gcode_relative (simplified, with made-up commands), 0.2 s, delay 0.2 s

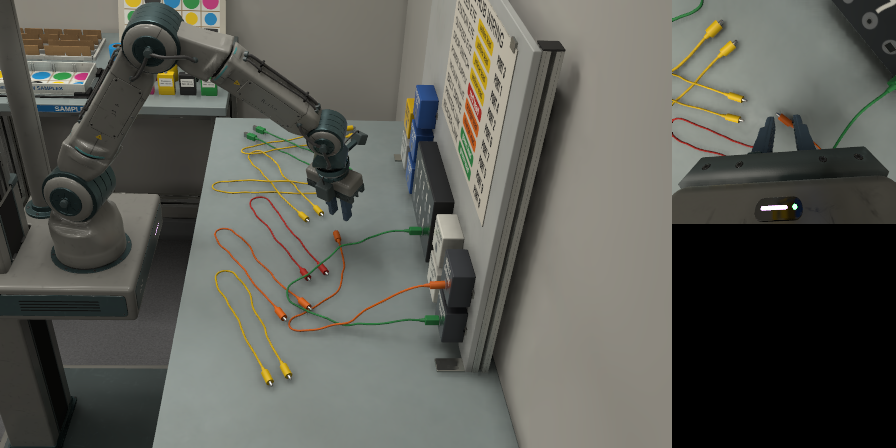R 587 16 71, 17 22 -96, 79 -61 -1, 26. Base. Camera 494 -1257 968, 5 81 -59, 100 -3 4

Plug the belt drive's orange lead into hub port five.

G91 G1 X-1.2 Y-3.0 Z-1.1 A5.8 B-2.4 C12.3 S29.6
